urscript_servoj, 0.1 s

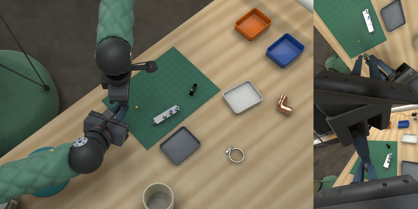R joints 87 53 -86 94 -37 54 -68, 837 -164 124, 0 89 -45, 100 0 0, 11. L joints 100 11 -91 78 99 -93 -91, 836 -143 147, 0 1 -100, 36 -93 -1, 20. Torso joints 508. Camera 1171 -609 1201, -21 41 -89, 92 38 -4
servoj([1.5146, 0.9182, -1.5083, 1.6455, -0.6462, 0.9445, -1.1791]) # right
rq_move(229) # right
servoj([1.7475, 0.1859, -1.5832, 1.3641, 1.7225, -1.6262, -1.5956]) # left
rq_move(208) # left
set_torso([0.508])

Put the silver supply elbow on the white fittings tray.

rq_move(255) # right
servoj([1.7592, 0.1867, -1.5704, 1.3617, 1.7304, -1.6432, -1.5963]) # left
